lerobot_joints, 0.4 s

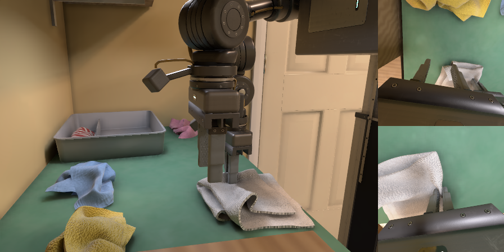R joints 78 -16 -116 76 -65 -6 -3, 417 84 25, 0 1 -100, 11 -99 -1, 9. L joints 93 37 -110 99 -72 -1 -27, 521 288 141, 1 0 -100, 2 -100 0, 51. Torso joints 781. Base. Camera 617 674 301, -16 -96 -24, -99 16 0
{"right_j1.pos": 78.0, "right_j2.pos": -15.6, "right_j3.pos": -115.8, "right_j4.pos": 76.0, "right_j5.pos": -64.8, "right_j6.pos": -5.9, "right_j7.pos": -3.1, "right_grip.pos": 8, "left_j1.pos": 92.6, "left_j2.pos": 37.3, "left_j3.pos": -109.8, "left_j4.pos": 99.0, "left_j5.pos": -71.5, "left_j6.pos": -1.1, "left_j7.pos": -27.4, "left_grip.pos": 46, "t1.pos": 781.2, "forward.pos": 0.0, "left.pos": 0.0, "turn_left.pos": 0.0}

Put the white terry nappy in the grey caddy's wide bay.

{"right_j1.pos": 78.0, "right_j2.pos": -15.4, "right_j3.pos": -115.8, "right_j4.pos": 76.2, "right_j5.pos": -65.0, "right_j6.pos": -5.8, "right_j7.pos": -3.1, "right_grip.pos": 4, "left_j1.pos": 92.6, "left_j2.pos": 37.2, "left_j3.pos": -109.8, "left_j4.pos": 98.9, "left_j5.pos": -71.6, "left_j6.pos": -1.0, "left_j7.pos": -27.4, "left_grip.pos": 46, "t1.pos": 781.0, "forward.pos": 0.0, "left.pos": 0.0, "turn_left.pos": 0.0}
